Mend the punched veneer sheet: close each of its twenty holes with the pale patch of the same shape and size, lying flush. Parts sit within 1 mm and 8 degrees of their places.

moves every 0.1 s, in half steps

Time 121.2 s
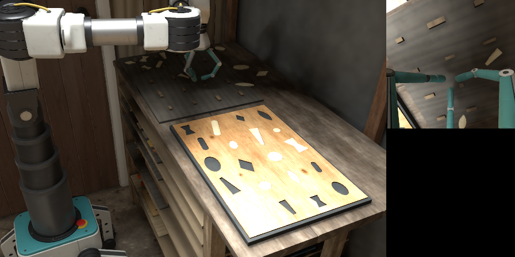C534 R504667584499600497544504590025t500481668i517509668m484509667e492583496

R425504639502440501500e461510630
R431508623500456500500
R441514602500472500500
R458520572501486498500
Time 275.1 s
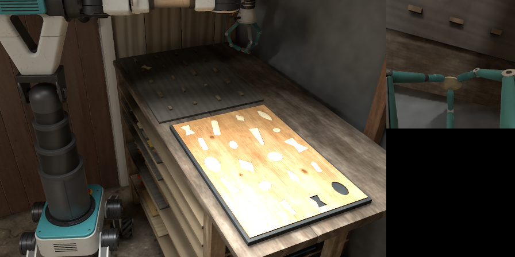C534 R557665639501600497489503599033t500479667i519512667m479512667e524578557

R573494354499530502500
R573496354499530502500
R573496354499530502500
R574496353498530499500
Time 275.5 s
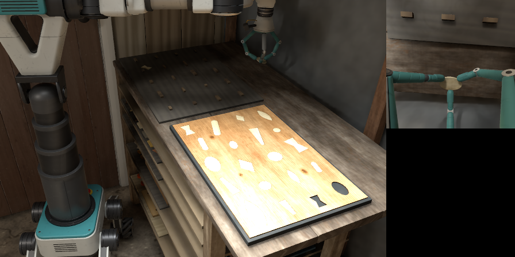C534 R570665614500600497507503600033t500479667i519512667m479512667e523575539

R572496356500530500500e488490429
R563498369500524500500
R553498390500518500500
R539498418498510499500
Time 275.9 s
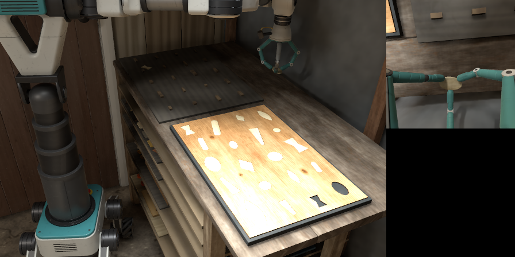C534 R581665593499600497521503598033t500479667i519512667m479512667e521572527

R528498440
R517498462498502499500
R510498477
R503498487
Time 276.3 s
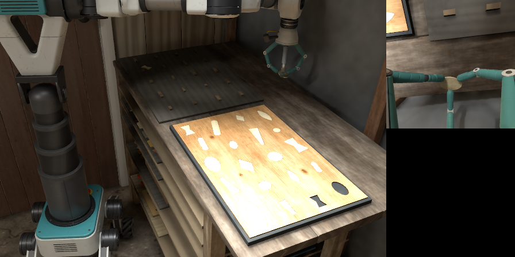C534 R585665586499600496522504597033t500479667i519512667m479512667e520572524

hold
hold
Rt500501499m507498497
hold
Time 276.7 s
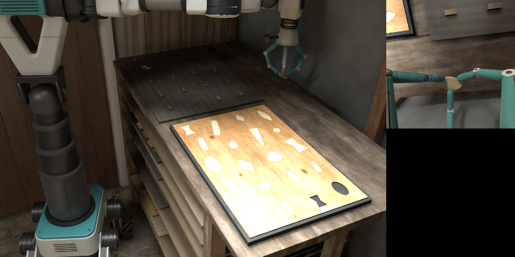C534 R585665586500600496523504597033t500479667i519512667m479512667e520571524

hold
Rt500501500
R496498502
hold
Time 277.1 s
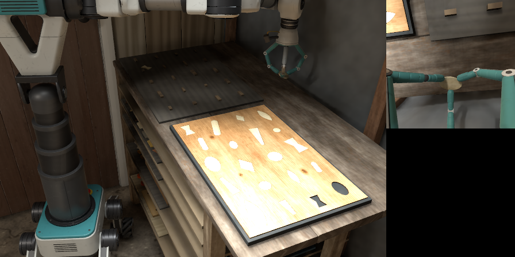C534 R585665586500600496522504597033t500478667i519512667m479512667e520571524

R497498503
hold
R497498500
hold
Rm506497496
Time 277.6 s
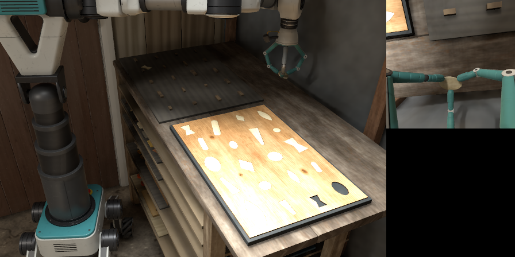C534 R585665586499600496522504597033t500478667i519512667m479512667e520572524

B497499496
Rm506497497 B488498484
B475496467
B463494450
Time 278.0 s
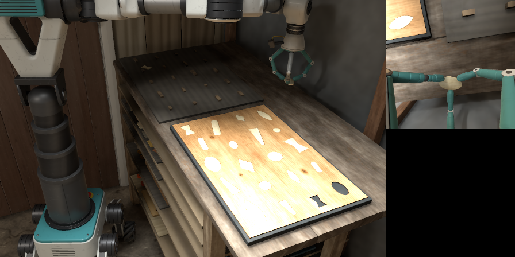C534 R589665567499600496529504596033t500478667i519512667m479512666e521572513

B455493438
B450493432
R496496499503500500500 B449493432
B453493437
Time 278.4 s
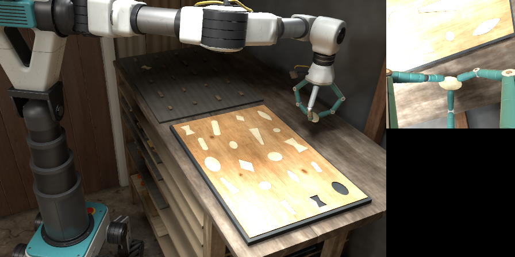C534 R595665505498600497546503589033t500478667i519512667m479512666e517572467

B461494447
B472496461
B486498479
R498496509497500500500
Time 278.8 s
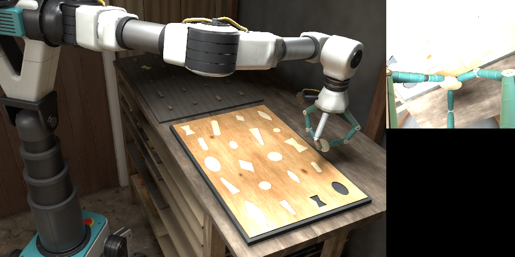C534 R592665475499600498555502584033t500478667i519512667m479512666e510571439

Rm505497498
Rt500502499
Ri497500499
Rm506497497
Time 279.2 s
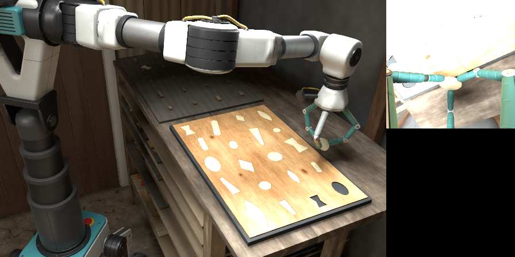C534 R592665476498600497555504584033t500478667i519512667m479512667e510571440

hold
R497498500
hold
hold
R497488500
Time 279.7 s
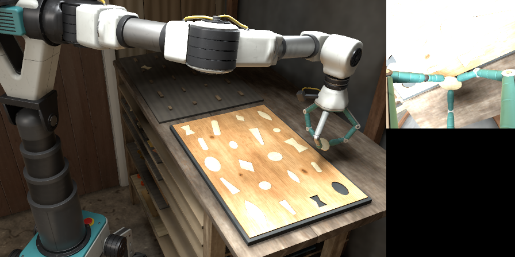C534 R593665476498600497554504584033t500478667i519512667m479512667e511572440

R498478499
R500470484500494500500
R502468464500484500500
R506480423500466500500
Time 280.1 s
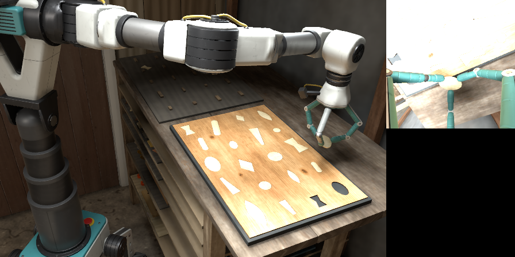C534 R593661474498600497552504586033t500478667i519512667m479512667e510571439

R510496390500452500500
R511526383500452500500
R510548397500458500500
R509546407500462500500
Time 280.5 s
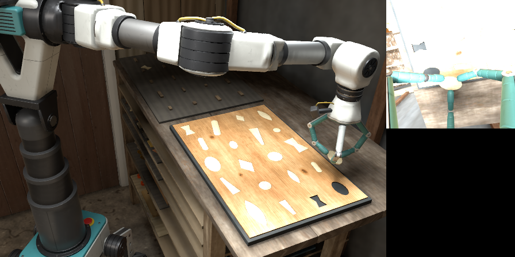C534 R595664456499600497527503596033t500478667i519512667m479512667e507571435

R509532410500466500500
R505522427500476500500e505524507
R502524454498486499500e509526511
R499522480498494499500
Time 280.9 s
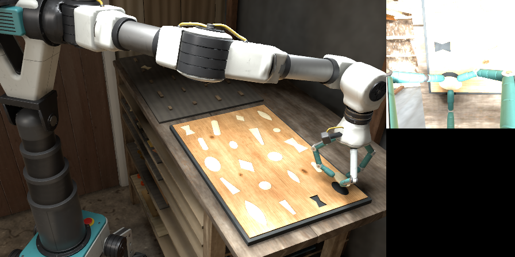C534 R597670443499600497512503599033t500478667i519512667m479512667e507574434

R497518495
hold
R496502502
Rm505496498
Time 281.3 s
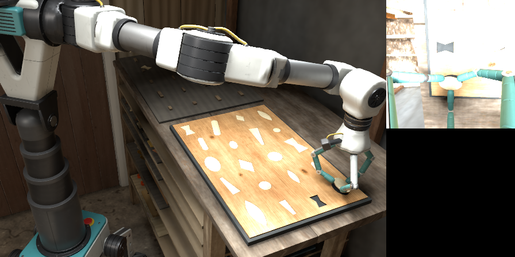C534 R597673442499600496511504599033t500478667i519512667m479512667e507575435

hold
hold
hold
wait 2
R496504505500494500500
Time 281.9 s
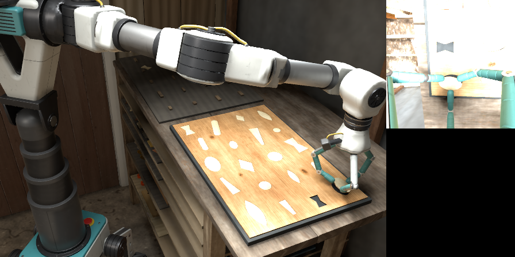C534 R597673442500600496511504599033t500478667i519512667m479512667e507575435

R493510508500490500500
R493514508500490500500
R493512505
R496508502
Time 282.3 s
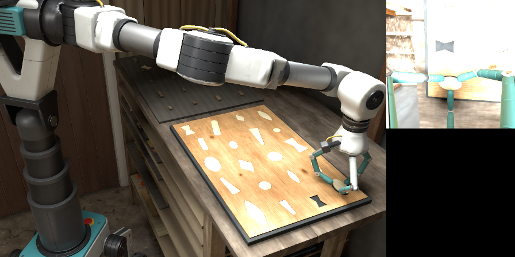C534 R597675443500600496506504600033t500478667i519512667m479512667e507576435

R497506500
hold
hold
hold
Ri498500499m504497498
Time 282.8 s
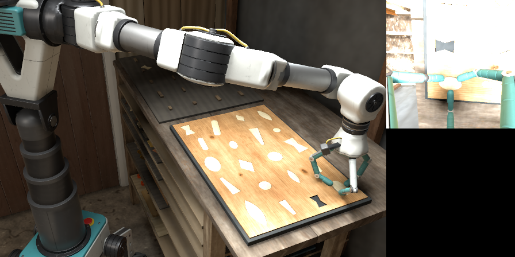C534 R597676443500600496506504600033t500478667i519512667m479512667e507576435

Rt500501500i499500500m501499500
R496496502t500499500i501500500m499500500
Rt500498500i501501500m499501500
Rt500497500i502501500m498501500
Rt500497500i503502500m498501500
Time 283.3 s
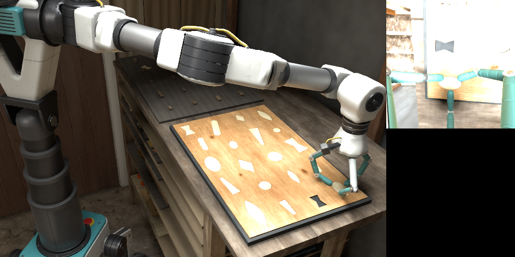C534 R597676443500600496506504600037t500475667i521513667m477513667e507576435

Rt500497500m499501500
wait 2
R497496500
R497494500
hold
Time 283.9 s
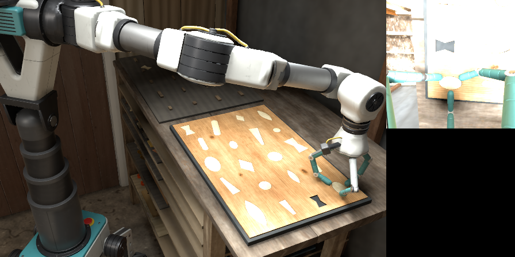C534 R597676443500600496506504600041t500473667i523514667m477513667e507576435

hold
hold
R496486502t500502500i498498500m502499500
R493474505t500505500i497497500m504498500
R483462522i497497500
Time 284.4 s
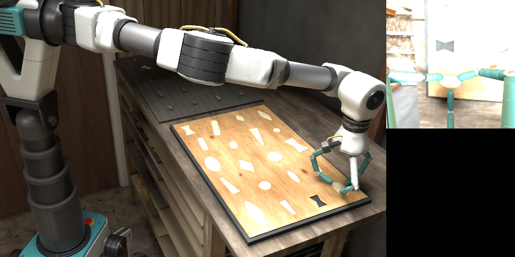C534 R597674443500600496506504600036t500475667i521512667m479512667e507575435

R468460543t500505501i496498501m504498501
R448466582t500505501i496498501m504498501
R430474611500502500500t500501500i499500500m501499500
R420482635t500505497i495497497m506496497
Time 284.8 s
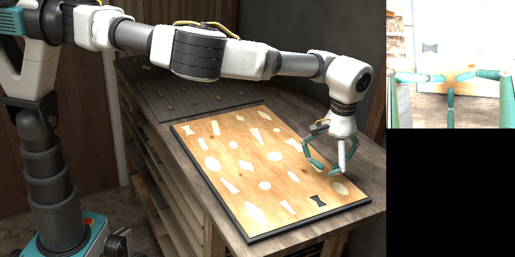C534 R590669454500600496506504600026t500481668i517510668m483510668e503571431

R418488641t500501500i499499500m501499500e500494500
R420494645502502501500
R421496643
R420498645502502501500
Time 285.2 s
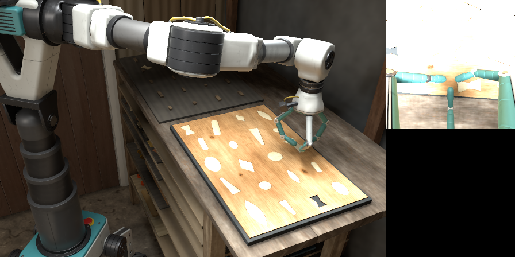C534 R576667479500600496507504600023t500482668i515509667m484509668e502569430

R421498643e532508536
R421498646502502501500e537512543
R421498643e542518549
R421498643e545516558
